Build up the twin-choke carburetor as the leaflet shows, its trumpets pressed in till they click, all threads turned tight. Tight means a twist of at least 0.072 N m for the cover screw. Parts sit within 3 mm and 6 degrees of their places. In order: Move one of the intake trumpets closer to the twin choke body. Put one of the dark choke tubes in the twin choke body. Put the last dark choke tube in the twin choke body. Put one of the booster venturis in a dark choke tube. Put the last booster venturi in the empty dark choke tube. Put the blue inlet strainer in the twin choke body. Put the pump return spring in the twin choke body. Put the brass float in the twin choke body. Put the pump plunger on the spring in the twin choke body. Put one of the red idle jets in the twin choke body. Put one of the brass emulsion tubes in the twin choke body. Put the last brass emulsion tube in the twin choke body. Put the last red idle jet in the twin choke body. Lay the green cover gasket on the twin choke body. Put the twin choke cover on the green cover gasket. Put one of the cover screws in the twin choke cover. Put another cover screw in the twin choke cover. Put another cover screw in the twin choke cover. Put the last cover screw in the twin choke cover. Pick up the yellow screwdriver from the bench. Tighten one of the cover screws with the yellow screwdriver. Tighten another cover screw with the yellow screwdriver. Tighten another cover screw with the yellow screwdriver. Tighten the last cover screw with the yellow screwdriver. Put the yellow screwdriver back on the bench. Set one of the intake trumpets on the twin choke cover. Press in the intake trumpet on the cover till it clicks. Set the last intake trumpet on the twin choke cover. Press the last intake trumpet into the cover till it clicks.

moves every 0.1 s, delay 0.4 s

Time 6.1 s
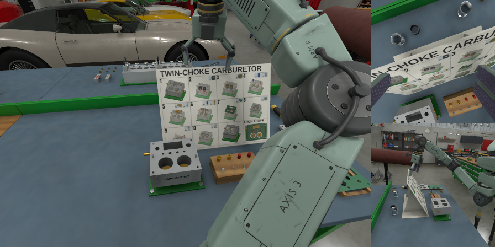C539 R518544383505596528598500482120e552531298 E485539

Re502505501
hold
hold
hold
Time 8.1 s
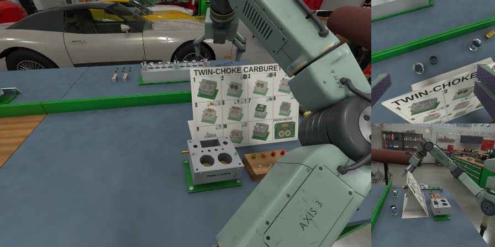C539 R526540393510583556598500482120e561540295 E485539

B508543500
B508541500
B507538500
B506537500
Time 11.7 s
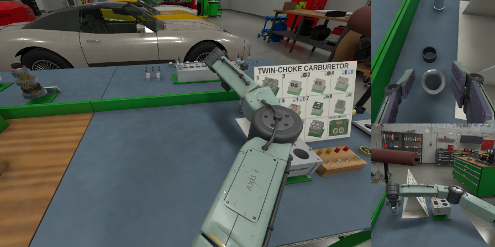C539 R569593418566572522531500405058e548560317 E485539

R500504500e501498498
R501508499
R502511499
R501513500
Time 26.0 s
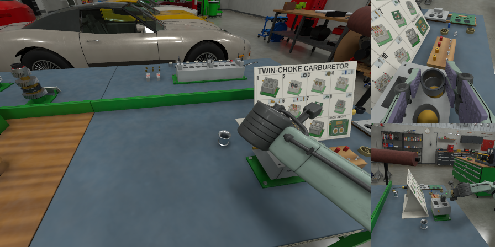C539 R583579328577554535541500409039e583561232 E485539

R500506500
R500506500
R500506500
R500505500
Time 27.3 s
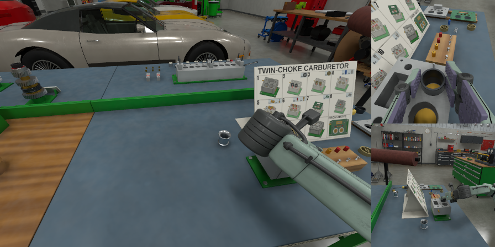C539 R583583328576554535541500409042e584565231 E485539

R500488500
R500483500
R500481500
R500484500
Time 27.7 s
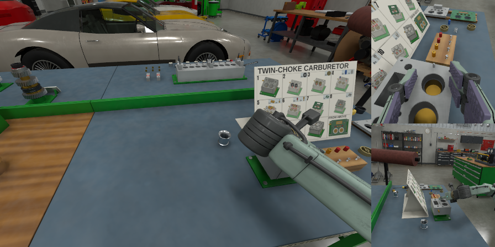C539 R583583328576554535541500409052e584565231 E485539

R500487500
hold
R499498500
hold
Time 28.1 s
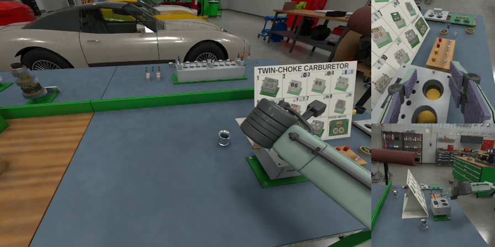C539 R583576328576554535541500409052e584562232 E485539

hold
hold
Re502509506
Re505520510
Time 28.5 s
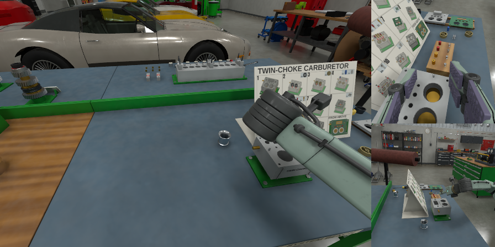C539 R583573328576554535541500409052e583561232 E485539

Re505524513
R501500500
hold
hold
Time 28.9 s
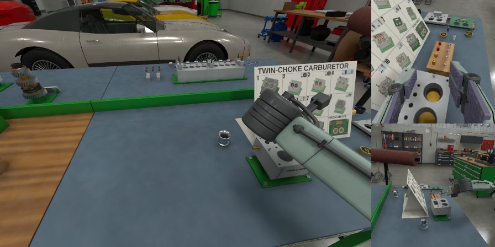C539 R583573328576554535541500409052e584565234 E485539

hold
B500499500
B500497499
B501493497
B502489495
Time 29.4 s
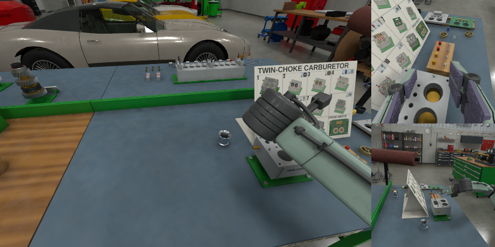C539 R583573328576554535541500409052e585568236 E485539

B502486493
B503483491
B503479490
B503475489
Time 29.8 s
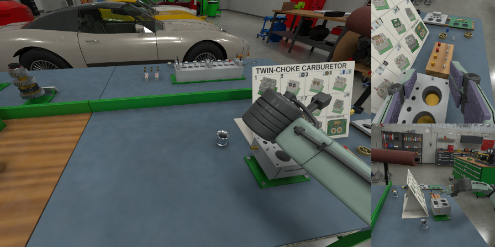C539 R583573328576554535541500409052e585568236 E485539

B504472487
B504470486
B505467485
B505464483
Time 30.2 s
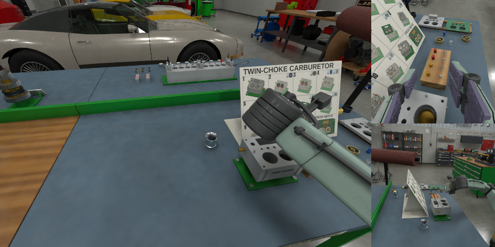C539 R583573328576554535541500409052e584568236 E485539

B505462482
B505461481
R500500500 B506459481
B506458480
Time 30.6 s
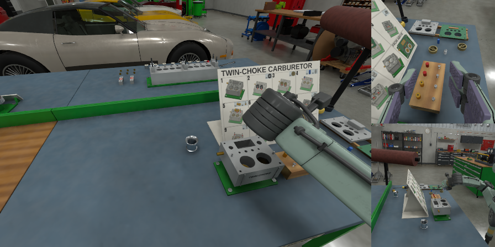C539 R583573328576554535541500409052e583568236 E485539

B506456480
B506456479
B506454479
B506453478
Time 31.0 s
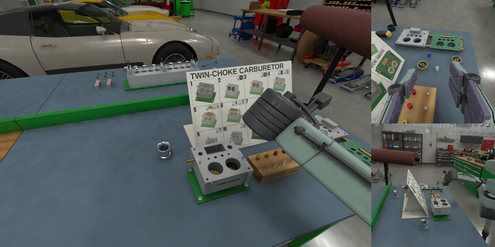C539 R583573328576554535541500409052e585568236 E485539

B506454479
B506455479
B506456479
B506457480
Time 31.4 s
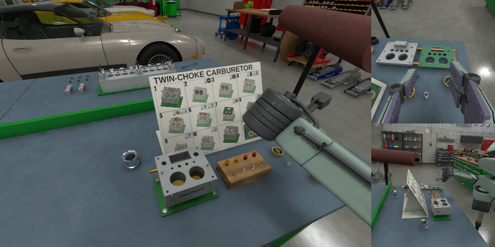C539 R583573328576554535541500409052e585568236 E485539

B506458480
B505461482
B505463482
B505464483
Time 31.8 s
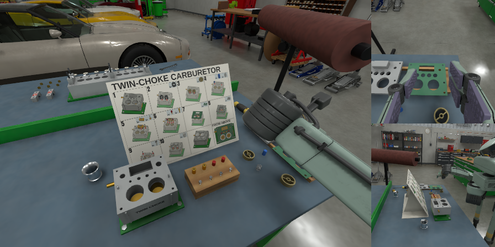C539 R583573328576554535541500409052e583568236 E485539

B505466484
B504469486
B504473487
B503476489
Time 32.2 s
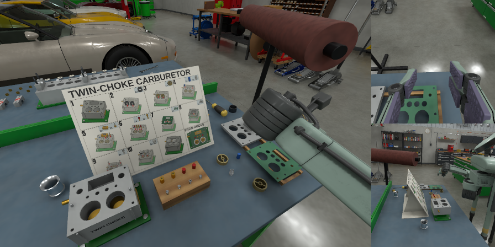C539 R583573328576554535541500409052e585568236 E485539

B503479490
B503481491
B502485493
B501490495
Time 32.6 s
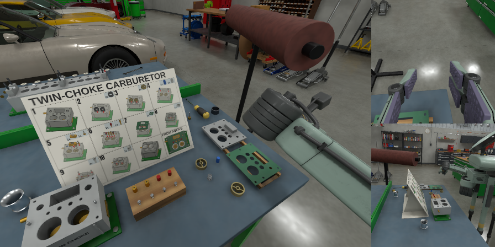C539 R583573328576554535541500409052e585568236 E485539

B501494497
hold
hold
hold
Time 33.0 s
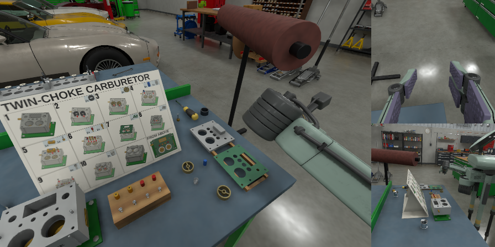C539 R583573328576554535541500409052e585568236 E485539

hold
hold
E501500
E514503
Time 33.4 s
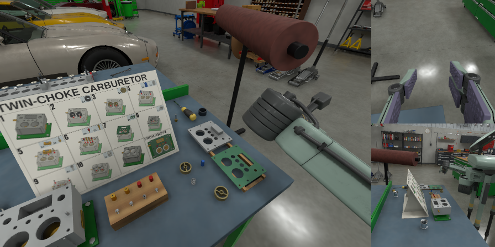C539 R583573328576554535541500409052e585568236 E485539

E541508
E571515
E591518
E590518
E568514
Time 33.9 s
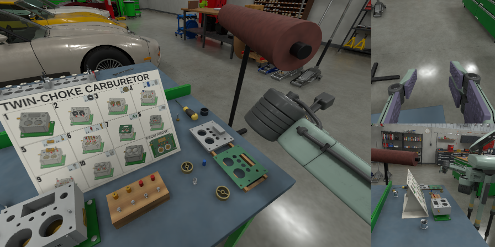C540 R586573325577554533539500408052e585568234 E487540

hold
hold
hold
hold
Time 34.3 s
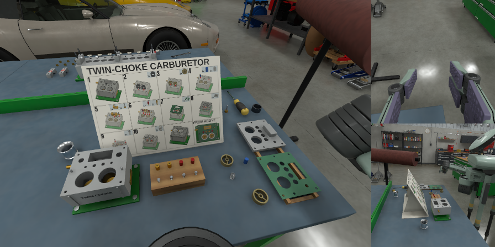C544 R616571287584554501501500400052e581566202 E509544

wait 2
R500500501
R499498506500500502500e500487504
R498496513500500504500e500474508
R496500524500500507500e503466517
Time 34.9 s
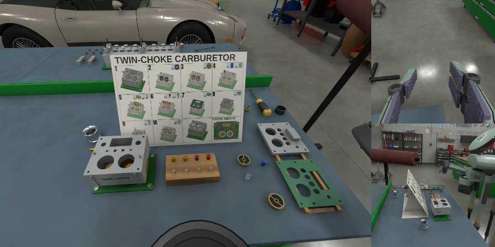C545 R619571280584554496495500400052e579566198 E513545

R494505534501500509500e505463526
R492510543501500511500e504457534
R491512549501500513500e506463541
R491513549501500514500e512482546
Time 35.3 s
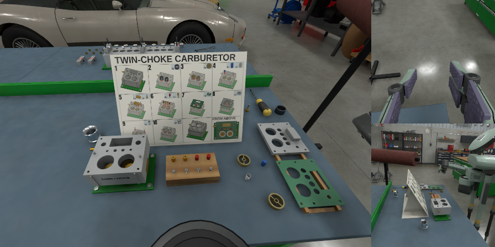C545 R618570284582557496495500400052e579561199 E513545

R492514550501499514500e516498548
R492514551501499514500e516504550
R491514551501499514500e514508549
R491513550501499514500e511510548
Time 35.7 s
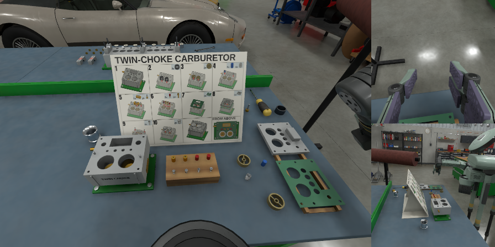C545 R615575305569572496494500400052e583543219 E513545

R491513550501500514500e507510548
R492514550502500513500e504510548
R491514551502499513500
R491513550501499513500
